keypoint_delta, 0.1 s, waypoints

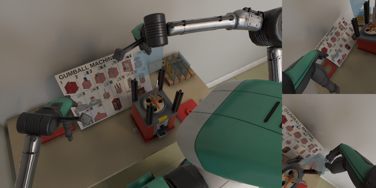R 24 478 500, 25 94 21, -47 -8 88, 0, tips 15 38 124, 24 51 125, 6 51 125, -10 43 56, -22 42 51. L -227 609 300, -1 100 0, 9 0 -100, 96, tips 15 16 121, 21 -108 123, 4 -110 123, -13 -111 119, -28 -108 100. Base. Camera 925, 1 83 56, 100 -1 0

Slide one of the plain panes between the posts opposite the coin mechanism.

R499506499499500501499500501t502517494i498492497m499492496r500500500l500500500 L500500500501500500500500500t501501500i500496497m500500500r500500500l500500500 B500500500
